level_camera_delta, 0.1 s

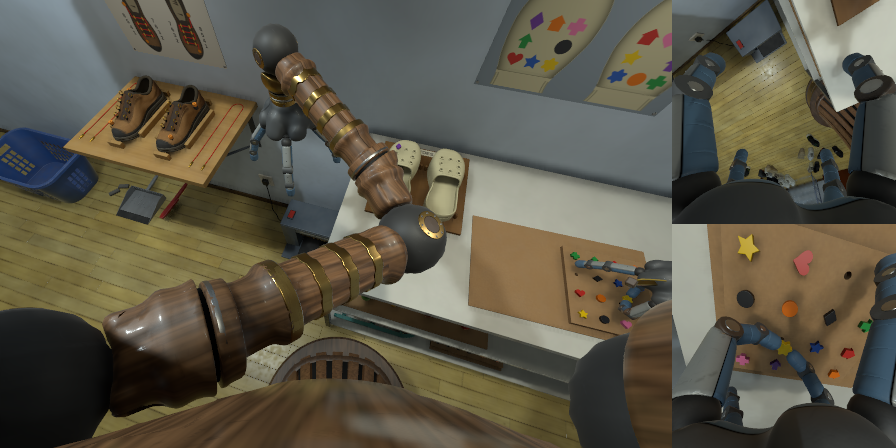R 796 815 212, 0 100 0, 73 -1 68, 18, tips 0 -18 163, 138 0 164, 0 19 163, -139 0 164. L -111 598 538, 0 100 0, 100 0 -4, 195, tips 0 110 179, 110 0 179, 0 -110 179, -110 0 179. Base. Camera 856, 0 87 49, 100 0 0

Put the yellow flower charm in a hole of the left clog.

R473476522500500500485t500502499i500500500m500498499r497500499 L500500500 B500500500
